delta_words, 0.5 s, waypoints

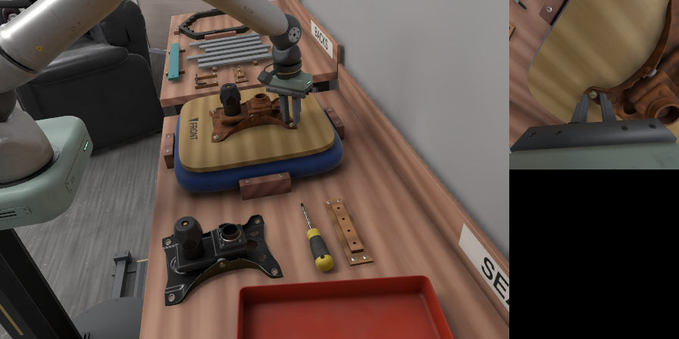R 37 520 947, 0 100 0, -81 1 58, 22. Base. Camera 624, -7 58 81, 99 11 0

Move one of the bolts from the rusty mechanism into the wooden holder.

R right 1 down 8 near 1 tipaway 0 B500500500
